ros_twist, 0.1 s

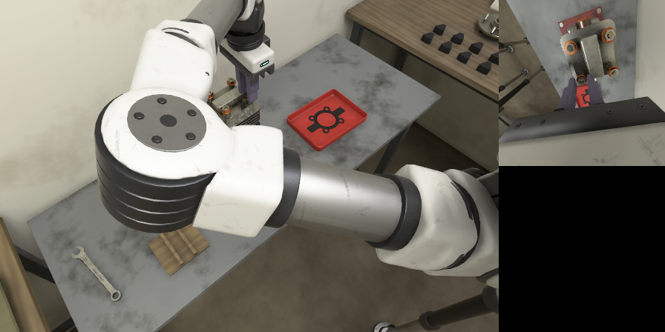R 706 -12 977, 1 0 -100, 100 -6 1, 21. Base. Camera 305 287 1458, 45 -32 -84, -63 -77 -4

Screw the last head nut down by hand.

twist: {linear: {x: 0.001, y: -0.004, z: 0.000}, angular: {x: 0.00, y: 0.00, z: 0.00}}
gripper: {position: 0.000}
cmd_vel: {linear: {x: 0.000, y: 0.000}, angular: {z: 0.00}}
